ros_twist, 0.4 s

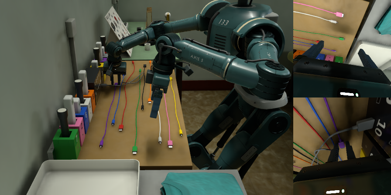R 550 -265 21, 1 -34 -94, 99 -12 5, 23. L 428 328 180, 21 -3 -98, 14 99 0, 110. Base. Camera 541 1215 638, -9 -90 -43, -99 11 -2

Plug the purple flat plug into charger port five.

right_twist: {linear: {x: -0.001, y: -0.001, z: -0.024}, angular: {x: 0.00, y: 0.00, z: 0.00}}
right_gripper: {position: 0.023}
left_twist: {linear: {x: 0.000, y: 0.000, z: 0.000}, angular: {x: 0.00, y: 0.00, z: 0.00}}
left_gripper: {position: 0.110}
cmd_vel: {linear: {x: 0.000, y: 0.000}, angular: {z: 0.000}}
